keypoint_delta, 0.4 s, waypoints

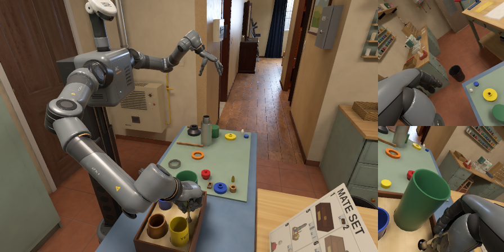R -24 541 471, 0 100 5, 82 -3 57, 7, tips 17 34 124, 24 57 124, 6 58 125, -13 40 62. L 116 287 1219, 0 100 0, -99 0 11, 96, tips 17 13 122, 29 -106 123, 6 -107 125, -18 -107 121. Base. Camera 663, -2 46 89, 100 4 0

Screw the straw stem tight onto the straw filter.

R497499501503499516499501484t502518494i499492497m500491496r500500496 L500500500 B500500500
